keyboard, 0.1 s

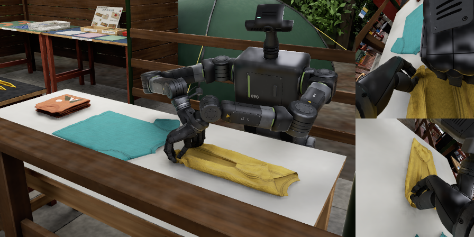R 72 583 1234, 0 100 -1, 60 -1 -80, 0, tips 18 48 120, 22 60 126, 4 53 124, -13 52 121, -28 54 109. L 8 585 1128, -1 100 0, 97 1 -23, 0, tips 16 -46 120, 20 -61 125, 4 -60 125, -13 -55 122, -28 -57 110. Base. Camera 600, 0 36 93, 100 -1 0

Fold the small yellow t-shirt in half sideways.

R> thumb 0 1 0 little 0 -1 0
